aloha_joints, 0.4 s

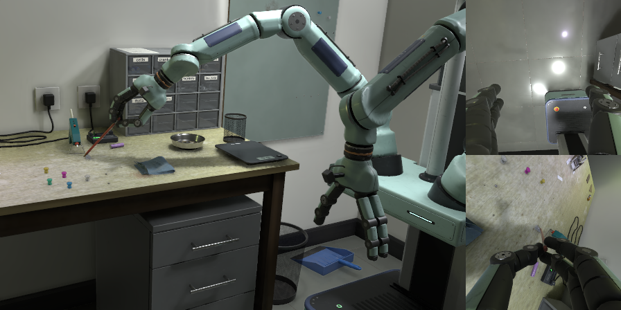R joints 1 37 -21 76 -50 28 57, 811 -543 125, 58 -40 -71, 40 -62 67, 0, tips 0 -8 176, 15 10 177, -15 3 175. L joints -20 30 -21 102 -28 60 83, 580 235 34, 0 0 -100, 0 -100 0, 152, tips 0 92 177, 15 -91 178, -15 -91 178. Torso joints 316. Camera 1405 999 532, -53 -80 -29, -84 54 6
[-0.346, 0.527, -0.367, 1.773, -0.497, 1.043, 1.454, 1.00, 0.000, 0.092, 0.177, 0.015, -0.091, 0.178, -0.015, -0.091, 0.178, 0.010, 0.643, -0.375, 1.329, -0.878, 0.495, 0.997, 0.00, 0.000, -0.008, 0.176, 0.015, 0.010, 0.177, -0.015, 0.003, 0.175, 0.316]

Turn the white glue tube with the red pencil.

[-0.346, 0.529, -0.367, 1.775, -0.496, 1.037, 1.456, 1.00, 0.000, 0.092, 0.177, 0.015, -0.091, 0.178, -0.015, -0.091, 0.178, 0.001, 0.611, -0.375, 1.404, -0.963, 0.454, 1.096, 0.00, 0.000, 0.006, 0.169, 0.015, -0.010, 0.167, -0.015, -0.004, 0.172, 0.318]
